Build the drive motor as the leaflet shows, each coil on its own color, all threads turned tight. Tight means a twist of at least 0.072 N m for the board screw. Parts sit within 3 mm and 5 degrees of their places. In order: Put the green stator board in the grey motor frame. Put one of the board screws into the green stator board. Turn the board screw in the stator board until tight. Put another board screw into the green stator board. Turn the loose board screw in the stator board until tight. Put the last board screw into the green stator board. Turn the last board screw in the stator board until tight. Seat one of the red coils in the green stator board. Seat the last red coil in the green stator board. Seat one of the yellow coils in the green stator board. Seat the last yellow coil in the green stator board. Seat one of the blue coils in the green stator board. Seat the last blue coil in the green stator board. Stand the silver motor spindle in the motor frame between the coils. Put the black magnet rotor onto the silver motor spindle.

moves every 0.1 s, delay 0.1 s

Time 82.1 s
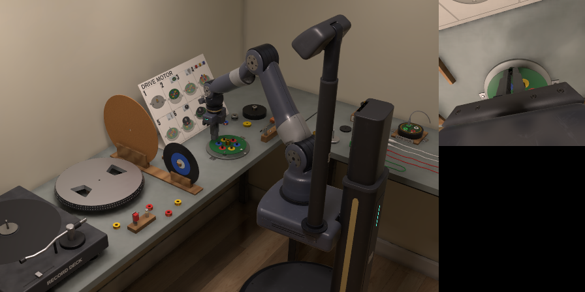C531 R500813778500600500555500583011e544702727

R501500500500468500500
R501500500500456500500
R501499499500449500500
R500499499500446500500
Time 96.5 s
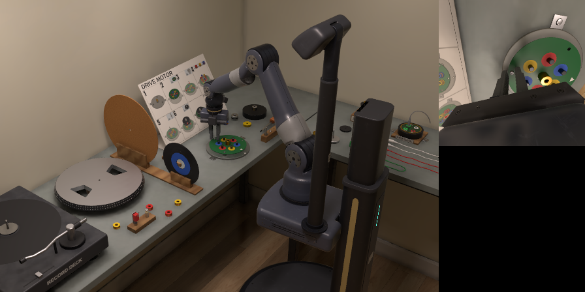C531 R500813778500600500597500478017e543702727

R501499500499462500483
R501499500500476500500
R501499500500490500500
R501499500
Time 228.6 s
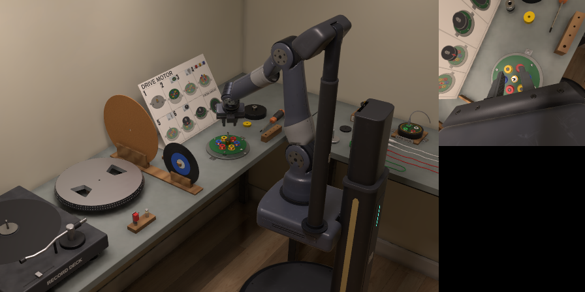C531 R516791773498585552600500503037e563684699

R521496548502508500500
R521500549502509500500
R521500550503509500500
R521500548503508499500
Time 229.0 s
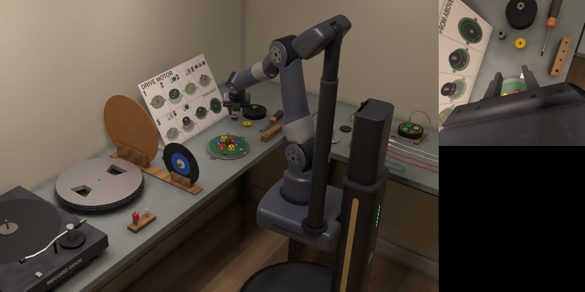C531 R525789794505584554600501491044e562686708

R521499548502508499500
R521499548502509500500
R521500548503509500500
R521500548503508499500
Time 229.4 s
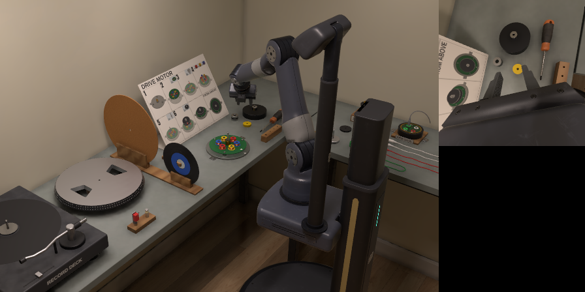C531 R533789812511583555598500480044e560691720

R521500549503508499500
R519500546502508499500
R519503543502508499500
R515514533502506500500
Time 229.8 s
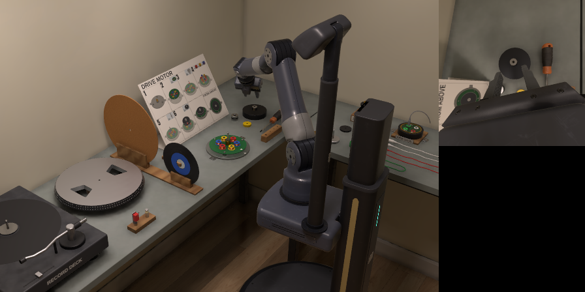C531 R543789835520581555594500467044e560699733

R509524521502504500500
R504523510
R501516503
R500507499
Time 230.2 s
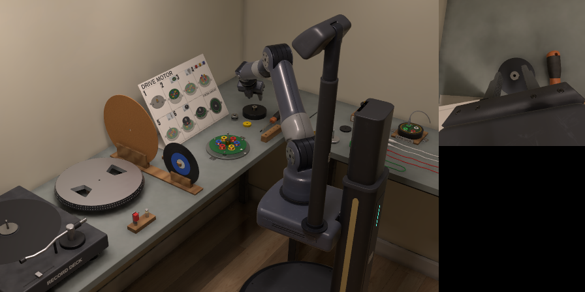C531 R546798843523580556592500462044e558707743

hold
hold
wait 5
R500499498
hold
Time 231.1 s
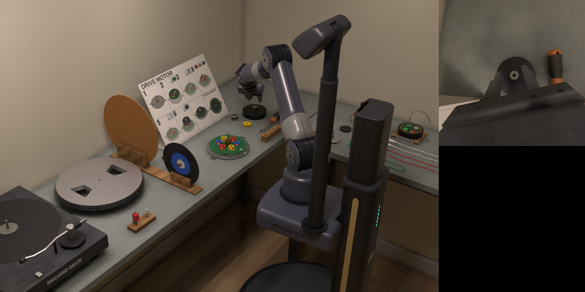C531 R546800843523580556593500462044e558708743

hold
hold
R501506500
R501513501
R500518501
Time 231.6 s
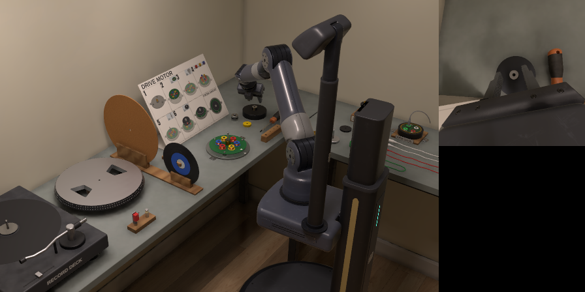C531 R546801843523580556592500462044e558708744

R500518501
R500517500
R500513499
R500507499
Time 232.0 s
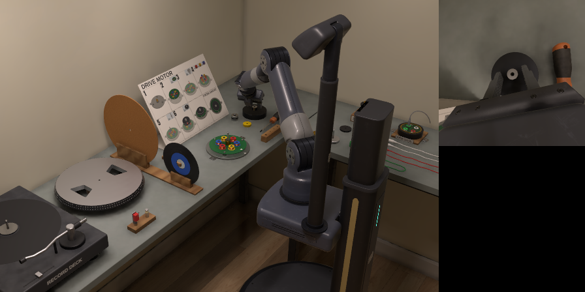C531 R546808844523580556592500462044e557711747

hold
hold
R501499499500500500460
R501499499500500500460
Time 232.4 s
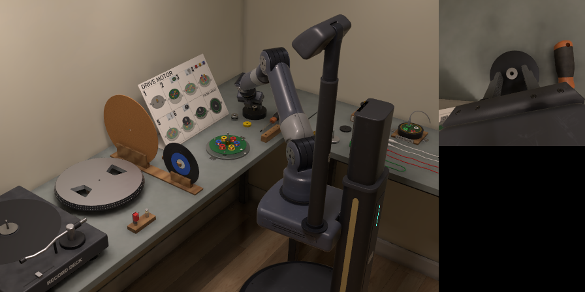C531 R546810844523580556593500462044e557712748

R500499500500500500460
R500499500
hold
hold
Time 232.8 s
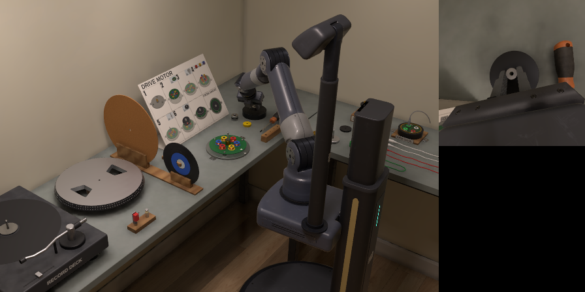C531 R546810844523580556592500462023e557712748

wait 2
R500493499
R500484499
R499469497
R498457492500499500500
R493454481500497500500
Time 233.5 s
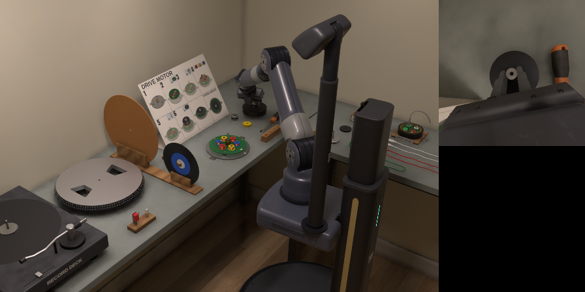C531 R546806843523580555593500462023e557709745

R488458470501495500500
R484471460501493500500
R482482453500492500500
R480492449500492500500
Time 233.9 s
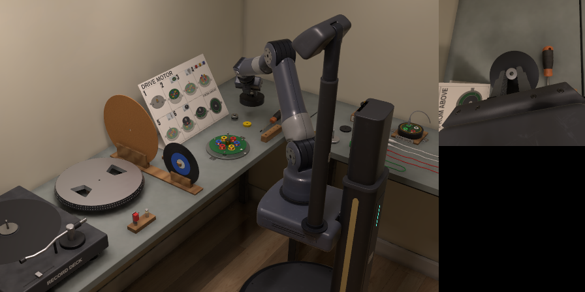C531 R541787832519580558595500469023e560698731

R479498449500491500500
R479500450500491500500
R479500449500491500500
R478500447499491500500
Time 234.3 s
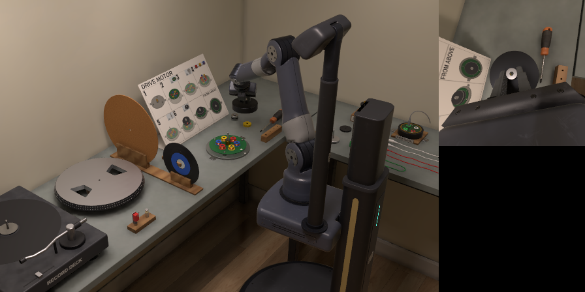C531 R532786810511579560598500481023e561690716

R479500448499491500500
R479500449500491500500
R479500450500491500500
R479500451500492500500
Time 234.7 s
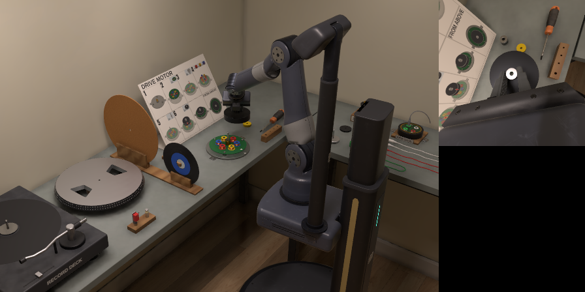C531 R523786788503580560600500495023e564685703

R482501456500493500500
R486509467500494500500
R492518481499496500500
R496521492
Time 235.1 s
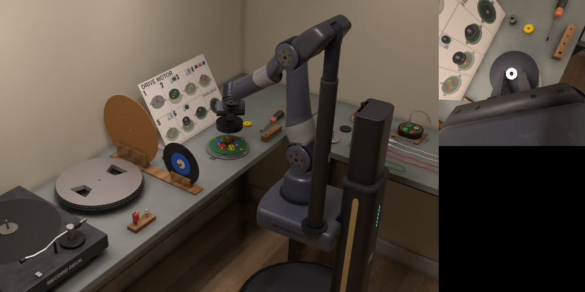C531 R515787770497579561600500505023e566683695

R499516498
R501509500
hold
hold
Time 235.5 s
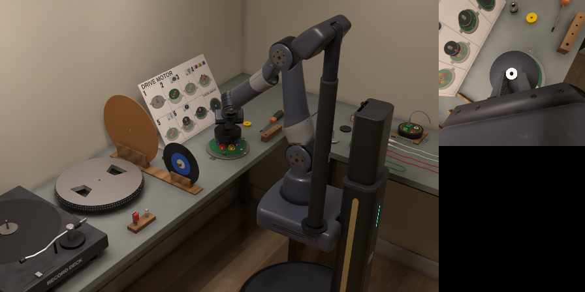C531 R514794768496580560600500507023e561685698

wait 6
R501500500
R501502499501500501500
R501504499
R500505499
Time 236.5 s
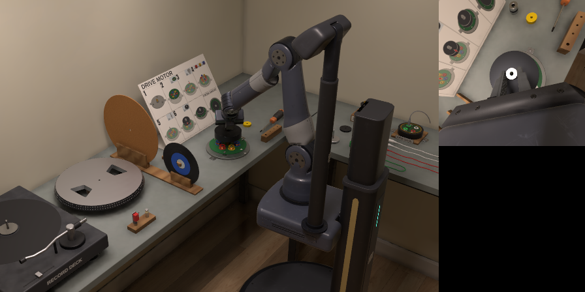C531 R514795768496580560600500507023e561685698

R500505500
R500504500
R501504500
R501505499
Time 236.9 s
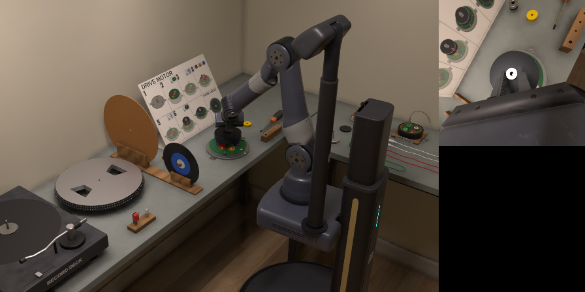C531 R514797767496580560600500507023e559685700

R501505499
R500505500
R500504500
R500504500
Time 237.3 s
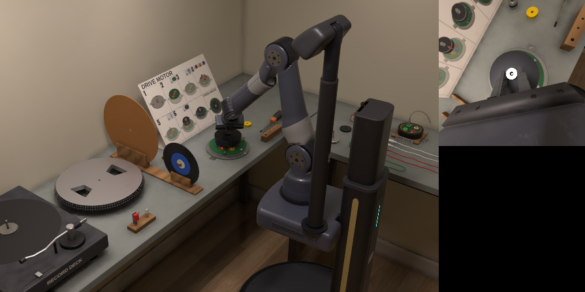C531 R514800767496580560600500507023e558686701

R501504499
R501505500
R500505500
R500504500
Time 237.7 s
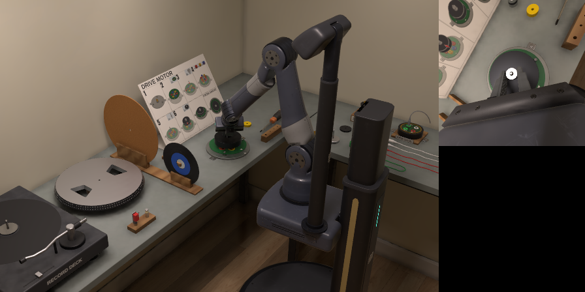C531 R514802767496580560600500507023e556687702

R500503499
R501504499
hold
R500499500500500500500
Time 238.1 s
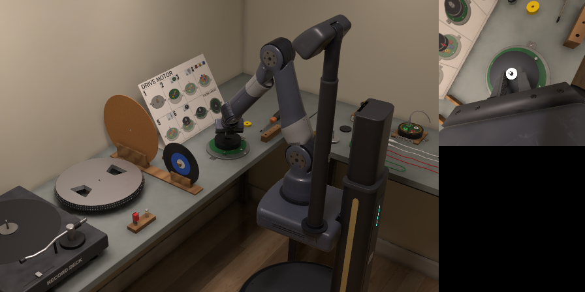C531 R514804767496579561600500507023e554688704

hold
hold
hold
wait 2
R500500499500500500515
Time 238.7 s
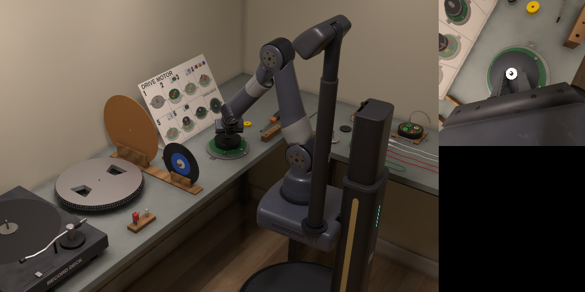C531 R514804768496579561600500507023e554688703

hold
hold
hold
R501499500
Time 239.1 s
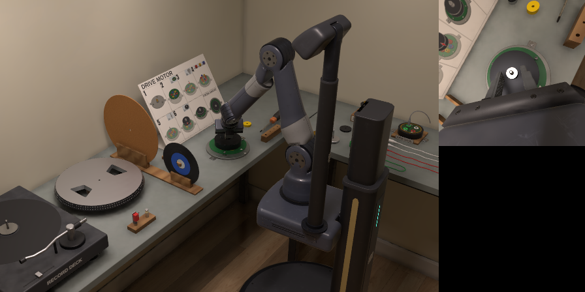C531 R514804767496579561600500507038e554688703

R501495500499500500500
R501489500
R501479499
R501468496
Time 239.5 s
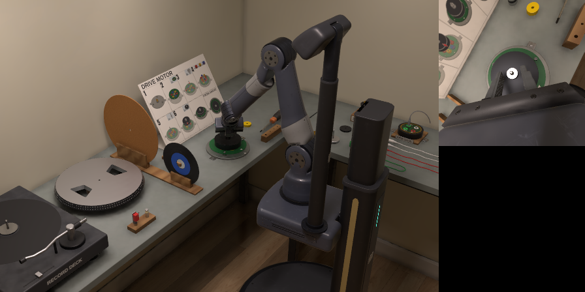C531 R514802767496580560600500507038e556687702

R502462488
R502462479
R503465473499500500500
R503470473
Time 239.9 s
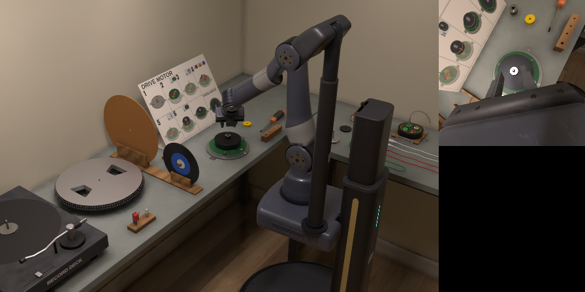C531 R514787762496580560600500507038e568683692

R502477478
R501487487
R501493494
hold
